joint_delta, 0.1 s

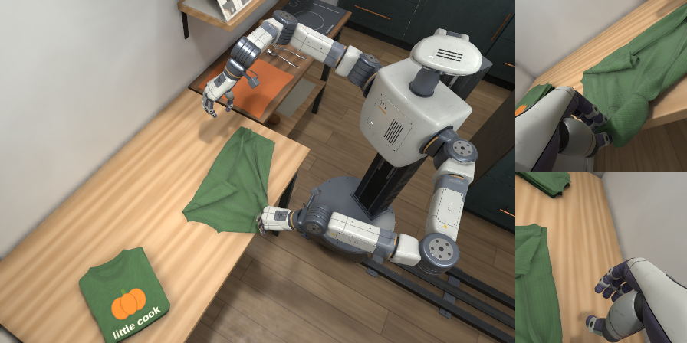R joints 109 53 -89 90 -101 83 -137, 619 -303 1032, -7 1 -100, 99 -10 -7, 34, tips 15 22 125, 21 72 126, 4 72 125, -12 72 122, -27 74 109. L joints 84 39 -92 92 80 -36 11, 630 58 840, 10 -19 -98, -68 70 -21, 0, tips 15 -39 125, 22 -53 126, 4 -52 126, -13 -47 122, -28 -49 109. Torso joints 564. Base. Camera 981 457 1917, -33 -46 -83, -87 50 7

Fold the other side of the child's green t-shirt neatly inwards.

R503523500554492514546501t500500500i500500500m500501501r500500500l500499500 Lt504468485i497518492m500509495r500499500l500499500
